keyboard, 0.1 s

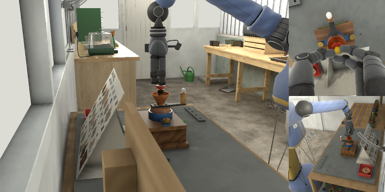R 53 249 1065, 2 100 -4, -8 -4 -100, 0, tips 0 -15 158, 15 16 160, -15 -1 155. Base. Camera 487, 0 27 96, 100 1 0

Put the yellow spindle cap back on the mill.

> a1 z3 thumb 0 -1 -1 index 0 2 0 middle 0 2 0
